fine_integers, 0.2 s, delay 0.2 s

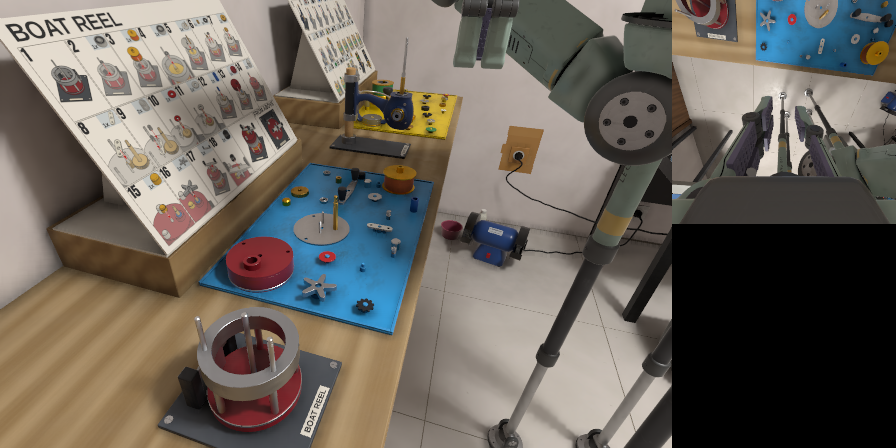R 472 80 323, -1 1 -100, -14 -99 0, 28. Camera 586 512 387, 5 -84 -55, -100 -6 1
47180,7977,32293,-31293,2199,136,2836

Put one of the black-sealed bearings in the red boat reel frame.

53095,428,31132,-31270,2804,-47,2839
